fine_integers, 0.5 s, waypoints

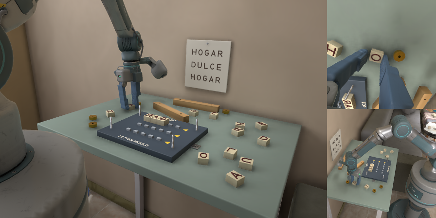R 559 -313 15, -7 -4 -100, 52 -86 0, 34. Base. Camera -348 -220 311, 92 -22 -32, -22 -97 2
55909,-31250,1532,30067,8378,-1269,3444,0,0,0

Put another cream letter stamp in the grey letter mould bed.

55875,-31218,1489,30030,8417,-1376,1644,-1,-8,1
